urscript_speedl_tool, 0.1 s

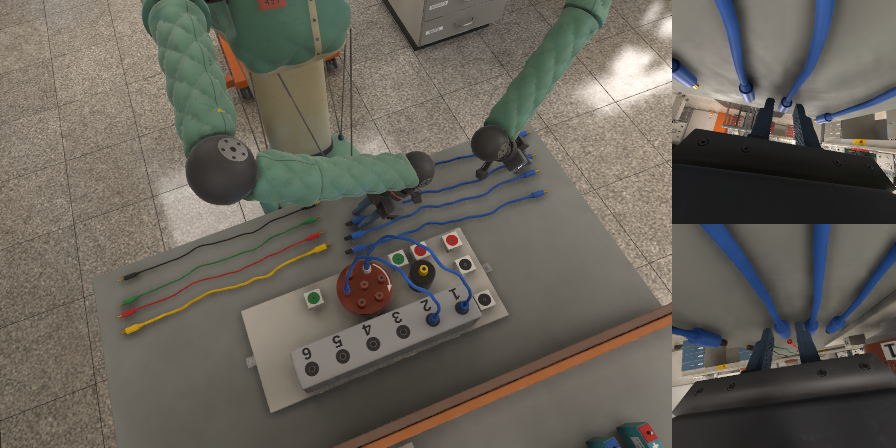R 2 1072 521, -66 71 -26, 36 0 -93, 31. L 459 1072 696, 66 70 25, -36 0 93, 27. Base. Camera 1952, -5 90 43, 100 6 0

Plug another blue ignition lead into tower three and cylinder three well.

speedl(in_tool([0.005, 0.006, 0.007, 0.00, 0.00, 0.00]), a=5) # right
rq_move(184) # right
speedl(in_tool([0.004, -0.001, 0.007, 0.00, 0.00, 0.00]), a=5) # left
rq_move(192) # left
set_base([0.000, 0.000, 0.00])
